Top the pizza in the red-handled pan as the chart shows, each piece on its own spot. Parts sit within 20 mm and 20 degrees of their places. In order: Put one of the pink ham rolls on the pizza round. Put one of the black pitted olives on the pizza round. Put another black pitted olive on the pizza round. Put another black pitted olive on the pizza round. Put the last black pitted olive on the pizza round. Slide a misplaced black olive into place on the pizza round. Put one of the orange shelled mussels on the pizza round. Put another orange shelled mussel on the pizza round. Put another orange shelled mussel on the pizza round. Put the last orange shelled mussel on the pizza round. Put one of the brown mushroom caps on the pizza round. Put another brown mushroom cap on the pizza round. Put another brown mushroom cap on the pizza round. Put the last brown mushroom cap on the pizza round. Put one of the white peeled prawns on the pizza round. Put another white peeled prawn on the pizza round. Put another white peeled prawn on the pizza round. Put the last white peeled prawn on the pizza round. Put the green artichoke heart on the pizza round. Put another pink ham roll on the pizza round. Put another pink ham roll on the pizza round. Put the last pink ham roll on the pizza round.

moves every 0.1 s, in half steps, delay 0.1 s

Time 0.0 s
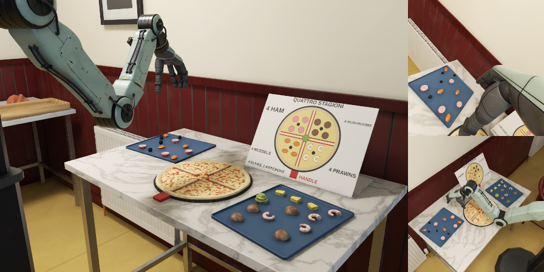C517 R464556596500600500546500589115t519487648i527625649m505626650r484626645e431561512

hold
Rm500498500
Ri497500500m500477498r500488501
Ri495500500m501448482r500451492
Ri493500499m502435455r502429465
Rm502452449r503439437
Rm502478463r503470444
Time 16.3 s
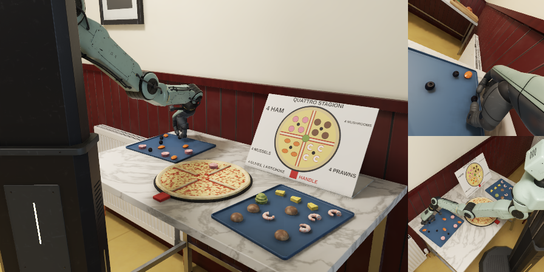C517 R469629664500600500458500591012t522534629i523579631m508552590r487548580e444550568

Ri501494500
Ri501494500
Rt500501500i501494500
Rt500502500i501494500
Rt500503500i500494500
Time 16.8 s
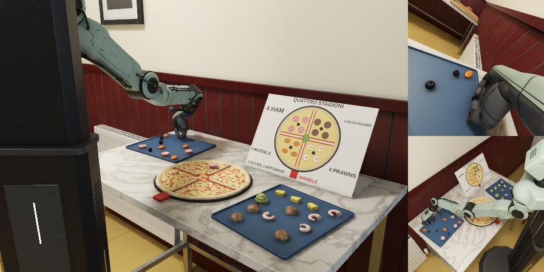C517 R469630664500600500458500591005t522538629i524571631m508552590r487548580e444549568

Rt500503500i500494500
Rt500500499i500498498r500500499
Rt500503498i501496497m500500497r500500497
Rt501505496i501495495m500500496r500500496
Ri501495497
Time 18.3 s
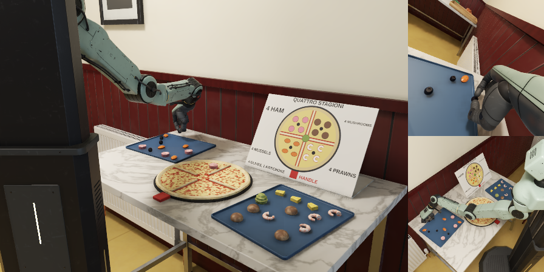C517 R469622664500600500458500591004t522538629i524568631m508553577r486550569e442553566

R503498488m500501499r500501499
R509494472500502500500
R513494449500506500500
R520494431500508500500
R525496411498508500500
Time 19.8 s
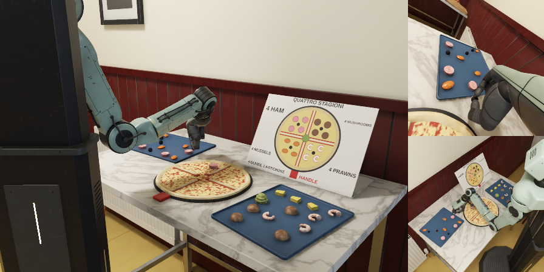C517 R489620594500600501479499598004t522538629i524568631m508554576r486551568e431582520

R534502386498510500500
R529504400496508500500
R522510425496506500500
R515520451498504500500
R507530476
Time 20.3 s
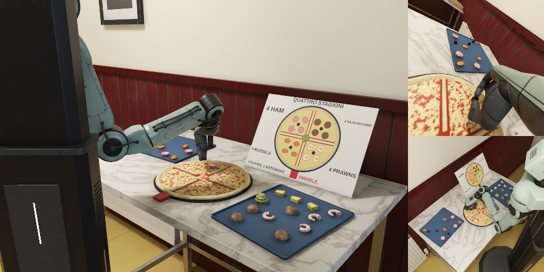C517 R496621568500600501487499599004t522538629i524568631m508554576r486551568e427584509

R502530492498502500500
R500522498
R500512500498500500500t500503499i501497499
R500506500t500499500i500500501
Ri500501500
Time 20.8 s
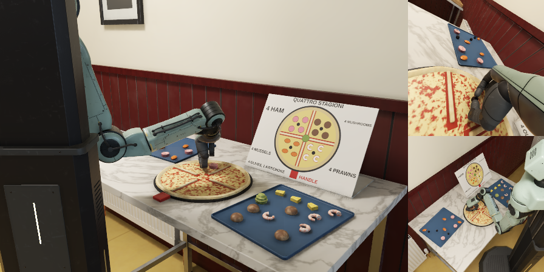C517 R497627566500600500488500599004t522538629i524568631m508554576r486551568e426585508

Rt500499500
R500500500t500498500i500502499
Rt500497500i499507499m500499505r500498504
Rt500494500i499509499m500498509r500497507
Rt500497500m500498509r500497508
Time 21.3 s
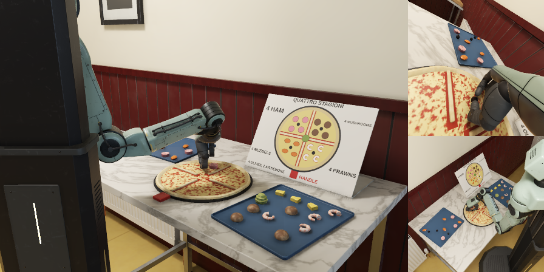C517 R497628566500600500488500599009t522535629i524573631m508554578r487550570e426585508

Rt500499500m500499508r500499507
R500492500t500502500m500500505r500500505
R500482500t500499500i500502500
R498472502m500501502r500500502
R494466506
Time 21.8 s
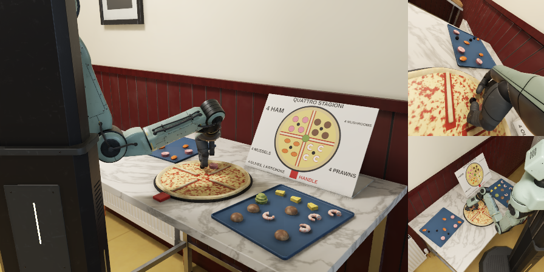C517 R497625566500600500488500599014t522533629i523579630m508552588r487548579e426585508

R479474519m500500501
R462488536
R439496557
R422498574500498500500
R410500583
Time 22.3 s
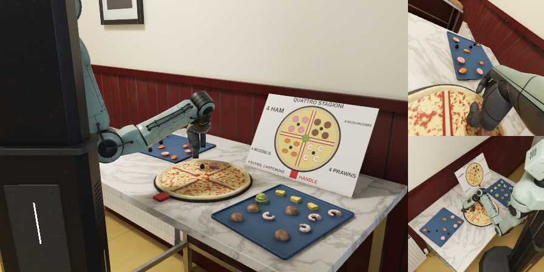C517 R484620578500600499487501599015t522532629i523580630m508552590r487548579e420586509

R406500587502498500500
R406500587
R407500589502498502500
R407504589
R407508589
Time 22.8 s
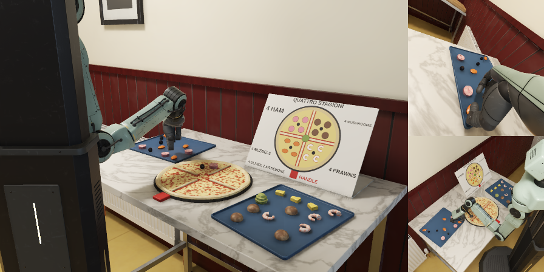C517 R461620600500600499486501599015t522532629i523580630m508552590r487548579e414587511

R412514581502498500500
R424520570
R445518551504498502500
R468514532
R485508517
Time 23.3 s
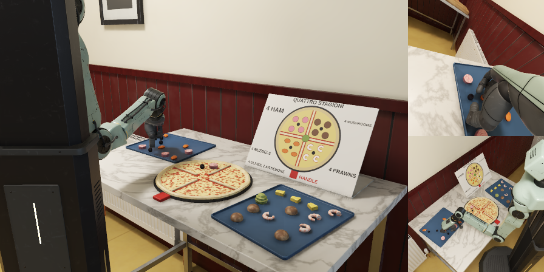C517 R441624618500600499485501599015t522532629i523580630m508552590r487548579e411586515

R496504506
hold
hold
hold
R500508498
